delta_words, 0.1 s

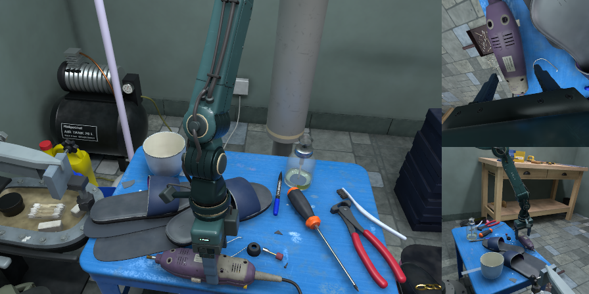R -6 576 376, 8 99 -15, 19 13 97, 76. Camera 624, 0 63 78, 100 0 0

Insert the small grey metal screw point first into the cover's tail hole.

R right 8 up 4 away 1 tipnear 2 tipright 5
